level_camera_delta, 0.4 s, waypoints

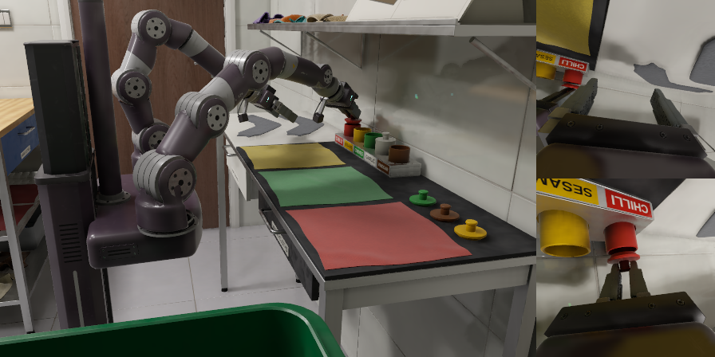R 264 256 1444, 57 57 60, -73 1 69, 18. L 53 274 1509, 72 58 39, -48 0 88, 94. Base. Camera 1208, 0 31 95, 100 0 0

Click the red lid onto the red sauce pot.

R500507499500501500482 L500500500
